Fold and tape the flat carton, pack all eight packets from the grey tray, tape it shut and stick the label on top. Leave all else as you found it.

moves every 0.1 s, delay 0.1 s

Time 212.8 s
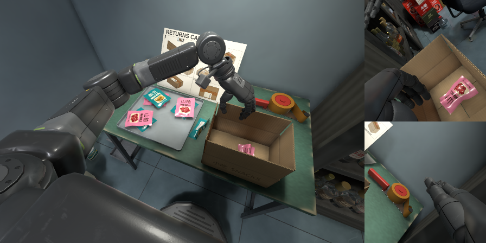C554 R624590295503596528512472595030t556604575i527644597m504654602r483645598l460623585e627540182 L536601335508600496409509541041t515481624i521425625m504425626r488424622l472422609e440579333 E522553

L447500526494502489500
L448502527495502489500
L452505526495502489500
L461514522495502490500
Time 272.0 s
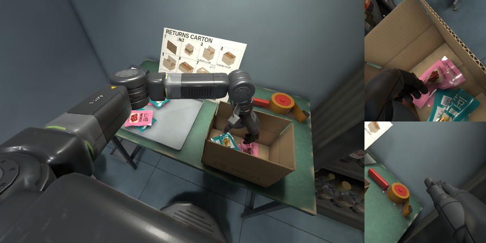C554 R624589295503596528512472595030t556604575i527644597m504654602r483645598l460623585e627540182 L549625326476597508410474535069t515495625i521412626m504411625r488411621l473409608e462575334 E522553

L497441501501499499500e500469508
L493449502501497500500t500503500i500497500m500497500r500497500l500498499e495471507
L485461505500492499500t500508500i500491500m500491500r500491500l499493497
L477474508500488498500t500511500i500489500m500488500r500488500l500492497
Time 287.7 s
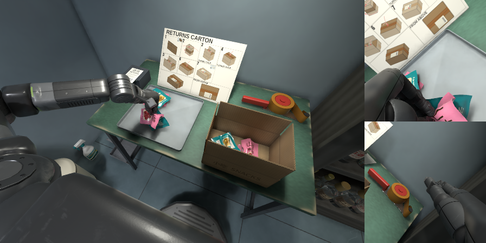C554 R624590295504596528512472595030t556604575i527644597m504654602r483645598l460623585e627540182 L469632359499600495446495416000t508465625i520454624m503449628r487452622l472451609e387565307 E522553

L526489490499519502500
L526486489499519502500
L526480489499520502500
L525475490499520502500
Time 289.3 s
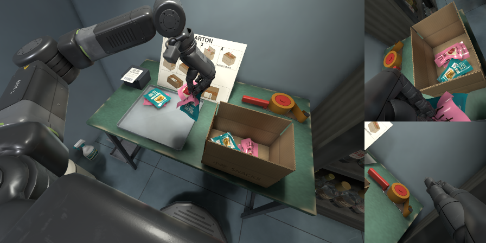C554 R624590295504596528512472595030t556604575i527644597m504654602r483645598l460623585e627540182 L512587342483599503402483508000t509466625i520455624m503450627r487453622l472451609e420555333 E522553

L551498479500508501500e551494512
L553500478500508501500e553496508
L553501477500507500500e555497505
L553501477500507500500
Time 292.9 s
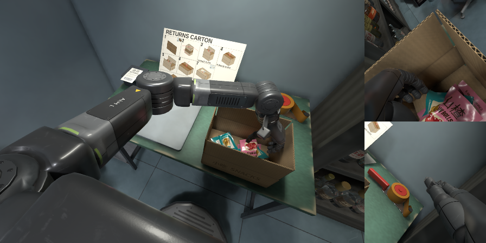C554 R623590296503596528512472595030t556604575i527644597m504654602r483645598l460623585e627540182 L570630318481598507409480536069t515495624i521412626m504412625r487411621l473411609e480574329 E522553

L499481500e502487503
L499492500m499499500
hold
hold
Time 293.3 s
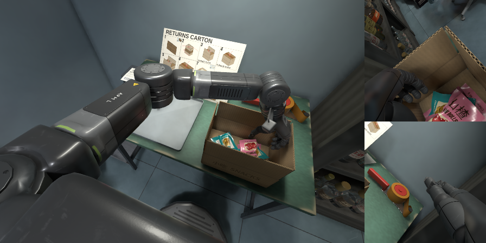C554 R624590296503596528512472595030t556604575i527644597m504654602r483645598l460623585e627540182 L570624318481598507409480536069t515495624i521412626m504411625r487411621l473411609e480570330 E522553

hold
Lm501500500
L498499499
hold
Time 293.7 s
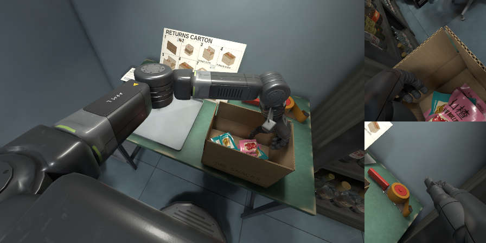C554 R623590296503596528512472595030t556604575i527644597m504654602r483645598l460623585e627540182 L570624318481598507409480536069t515495624i521412626m504411625r487411621l473411609e480570330 E522553

hold
L498499500
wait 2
L499476500i500499500m500499500r500499500l500498499
L498455500t500502500i500497500m500497500r500497500l500496499
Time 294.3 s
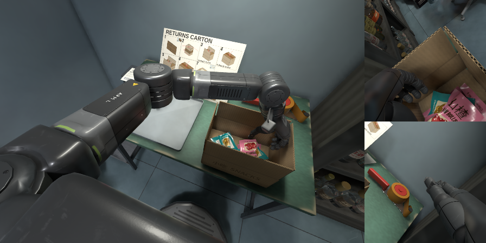C554 R623590296503596528512472595030t556604575i527644597m504654602r483645598l460623585e627540182 L570624318481598507409480536069t515495624i521412626m504411625r487411621l473411609e480569330 E522553

L494446504501498500500t500505500i500494500m500494500r500494500l499493498
L487457508500496500500t500505500
L477470517500493499500
L467483525499490498500e464490513
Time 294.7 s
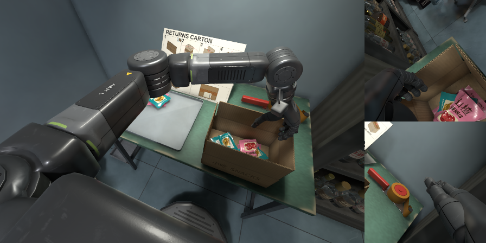C554 R623590296503596528512472595030t556604575i527644597m504654602r483645598l460623585e627540182 L567606320481598507408480533078t515499624i521406626m504406625r487406621l472406607e478561333 E522553

L459493531499487497500e453495513
L455497534500485497500e450500510
L454500535500485498500
L454500535500485498500
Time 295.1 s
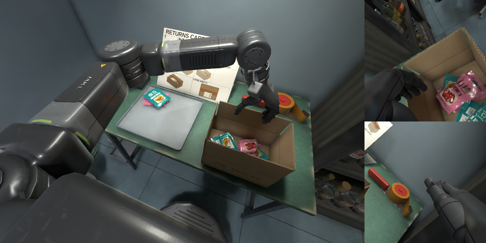C554 R623589295503596528512472595030t556604575i527644597m504654602r483645598l460623585e627540181 L550601333484599503402484514080t515500624i521406626m504405625r487405621l472404607e455559338 E522553

L454500535500485497500
L454500535500485497500
L453500535499486498500
L453500535499486498500e457498492
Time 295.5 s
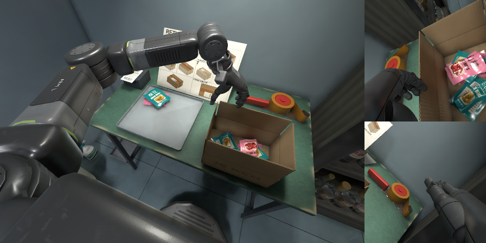C554 R624589295503596528512472595030t556604575i527644597m504654602r483645598l460623585e627540181 L532602347488599500401488493080t515500624i521406626m504405625r487405621l472404607e435561337 E522553

L454501534500485497500
L455503534500485497500
L456509534500486498500
L456514534500486498500
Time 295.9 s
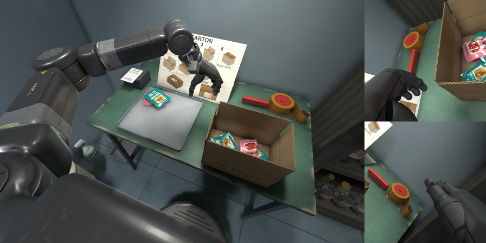C554 R624590295503596528512472595030t556604575i527644597m504654602r483645598l460623585e627540182 L514603361492600497404492473080t515500624i521406626m504405625r487405621l472404607e420562332 E522553

L457519533500486498500
L457522532500486497500e475504487
L458523531500487497500
L458524531500487498500
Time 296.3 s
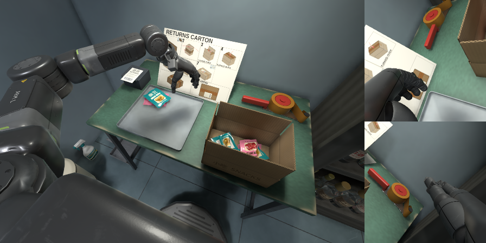C554 R624590295503596528512472595030t556604575i527644597m504654602r483645598l460623585e627540181 L499610373496600496410494457080t515500624i521406626m504405625r487405621l472404607e411563328 E522553

L458524532500487498500
L458524532500487498500
L459523531500487497500
L459524531500486497500
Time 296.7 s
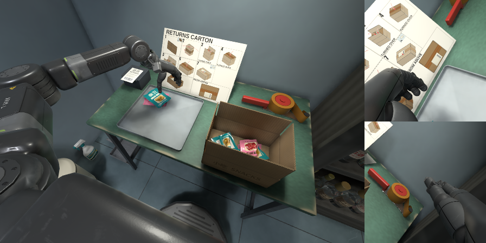C554 R624590295503596528512472595030t556604575i527644597m504654602r483645598l460623585e627540182 L482620386500600495419497441080t515500624i521406626m504405625r487405621l472404607e405566323 E522553

L459524531501486498500
L461522530501487498500e499505498
L475514519501492499500
L490505507
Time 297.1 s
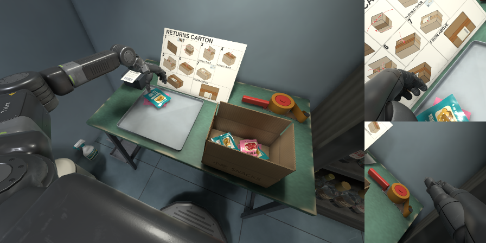C554 R624590295504596528512472595030t556604575i527644597m504654602r483645598l460623585e627540182 L466630399505600495432500427080t515500624i521406626m504405625r487405621l472404607e403569321 E522553

hold
L501498499500500500500
hold
hold
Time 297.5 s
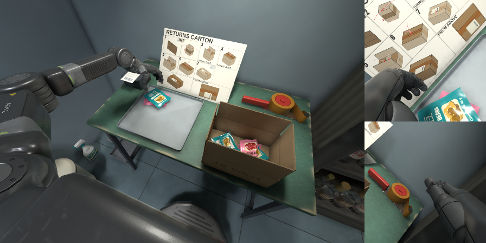C554 R624590295504596528512472595030t556604575i527644597m504654602r483645598l460623585e627540182 L463631401505600496434500425080t515500624i521406626m504405625r487405621l472404607e403569321 E522553

hold
hold
L501499500
hold
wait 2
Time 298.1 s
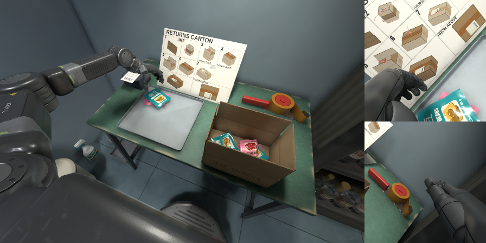C554 R624590295504596528512472595030t556604575i527644597m504654602r483645598l460623585e627540182 L464631401505600496434500425080t515500624i521406626m504405625r487405621l472404607e403569321 E522553

L502519502500502500500t500495500i500504500m500505500r500505500l501504502
L504537504500503500500
L505545504499504500500i500504500
L503537504500503500500t500496500m500501500
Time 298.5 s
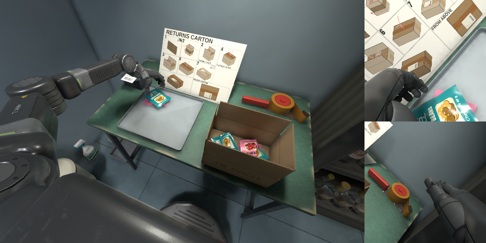C554 R624590295504596528512472595030t556604575i527644597m504654602r483645598l460623585e627540182 L465641402505600495432500427072t515496624i521409626m504410625r487410621l473408608e406573322 E522553

L501530502t500499500m500501500
L500522500
L500512500t500501500
hold
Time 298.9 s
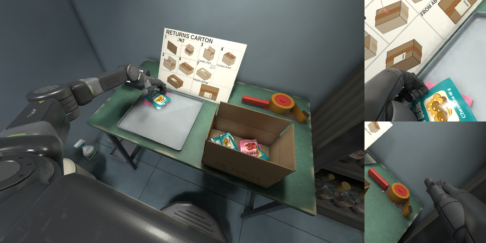C554 R624590295504596528512472595030t556604575i527644597m504654602r483645598l460623585e627540181 L465653402505600495430500428069t515495624i521410626m504411625r487410621l473408608e412580323 E522553

Lt500501500
Lt500501500
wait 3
Lt500497500i500502500m500503500r500503500l500504501
Lt500495500i500504500m500505500r500505500l500507501
Li500504500r500505500
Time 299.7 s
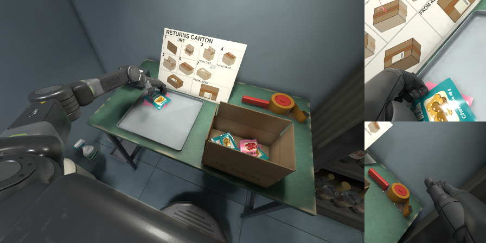C554 R624590295504596528512472595030t556604575i527644597m504654602r483645598l460623585e627540181 L466653402505600495430500428068t515494624i521411626m504412625r487412621l473411609e413581323 E522553

Lt500495500i500504500m500505500r500505500l500505500
Lt500495500i500504500m500505500r500505500l500504500
Li500505500m500505500r500505500l500504500
Lt500496500i500505500m500505500r500505500l500504500
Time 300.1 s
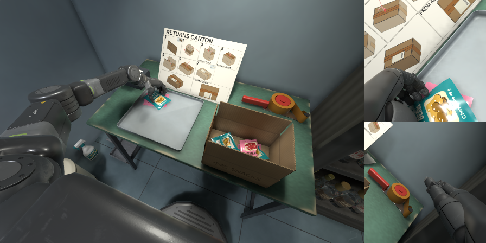C554 R624590295504596528512472595030t556604575i527644597m504654602r483645598l460623585e627540181 L466653402505600495430500428057t515489624i521416626m504417625r487418621l473418609e413581323 E522553

Lt500496500i500505500m500505500r500505500l500504500
Lt500496500i500505500m500505500r500505500l500504500
Lt500496500i500505500m500505500r500505500l500504500
Lt500495500i500505500m500505500r500505500l500504500
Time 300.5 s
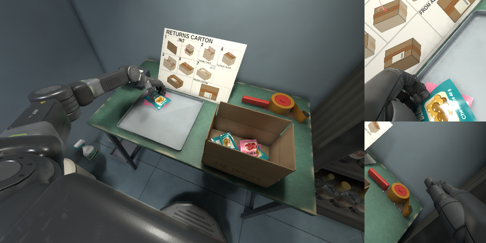C554 R624590295504596528512472595030t556604575i527644597m504654602r483645598l460623585e627540182 L466653402505600495430500428049t515486624i521422626m504422626r487424621l473423609e413581323 E522553

Li500506500m500505500r500505500l500504500
Lt500495500i500506500m500506500r500505500l500504500
Lt500495500i500506500m500506500r500505500l500504500
Lt500495500i500506500m500506500r500505500l500504500
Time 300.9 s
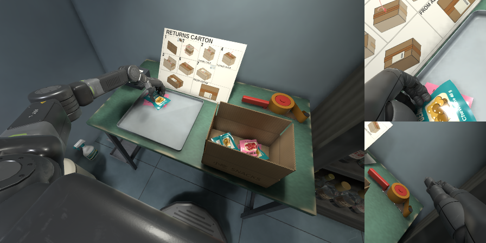C554 R624590295504596528512472595030t556604575i527644597m504654602r483645598l460623585e627540182 L466653402505600495430500428040t515483625i521428626m504427626r487430621l473428609e413581323 E522553

Lt500494500i500507500m500506500r500505500l500505500
Lt500494499i500507499m499507499r500505500l500505500
Lt500493499i500507499m499507499r500505500l500505500
Lt500493499i500507499m500507499r500505500l500505500
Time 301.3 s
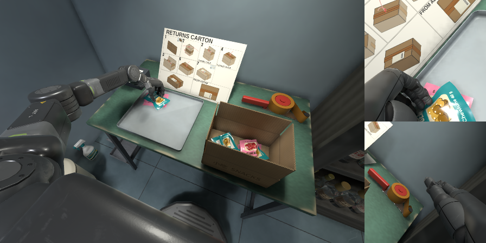C554 R624590295504596528512472595030t556604575i527644597m504654602r483645598l460623585e627540182 L466653402505600495430500428030t515479625i521435626m504434626r487436622l473434609e413581323 E522553

Lt500494500m500506500r500505500l500505500
Li500505500m500506500r500505500l500505500
Lt500494500i500505500m500506499r500505500l500506500
Lt500493500i500505500m500507499r500506500l500506500
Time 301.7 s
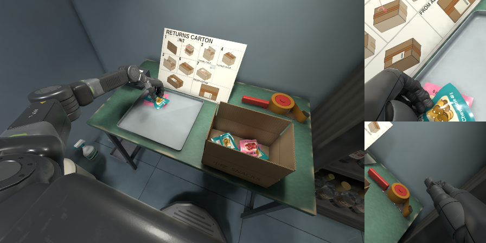C554 R624590295504596528512472595030t556604575i527644597m504654602r483645598l460623585e627540182 L466653402505600495430500428020t515476625i521440626m504440626r487442622l472441609e413581323 E522553

Lt500492499i500506499m500507499r500506500l500506500
Lt500491499i500507499m500506499r500506500l500506500
Lt500491499m500507499r500506499l500506500
Li500506500m501506500r501506499
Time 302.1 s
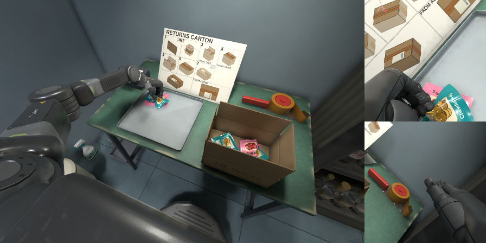C554 R624590295504596528512472595030t556604575i527644597m504654602r483645598l460623585e627540182 L466653402505600495430500428011t515471625i522445626m504446626r487448622l472447610e413581323 E522553

Lt500497499i499506499m501506499
Li499507498m500506499
Lt500492498i499504498m500503498
Lt501486497i500504498m500503498r500501500
